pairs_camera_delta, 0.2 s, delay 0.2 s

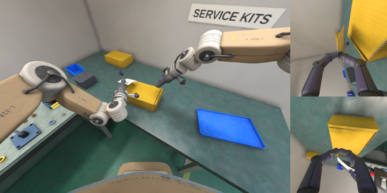R 77 -77 574, -41 27 87, -43 78 -45, 0, tips 0 -6 145, 0 7 146. L -124 -81 577, -5 -59 81, -6 81 58, 0, tips 0 5 145, 0 -6 146. Base. Head 0 48. Camera 1330, 0 -66 -75

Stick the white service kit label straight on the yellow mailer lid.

R: position x=-10 y=-20 z=+22 rotation rx=+1.0 ry=+1.8 rz=+4.8 grip=+1 thumb thumb_x=+0 thumb_y=+3 thumb_z=-1 index index_x=+0 index_y=-4 index_z=-1 | L: position x=+71 y=+18 z=-5 rotation rx=-2.3 ry=-0.7 rz=+0.5 thumb thumb_x=+0 thumb_y=-13 thumb_z=-7 index index_x=+0 index_y=+21 index_z=-12 | base forward=+0 left=+0 turn_left=+0.0
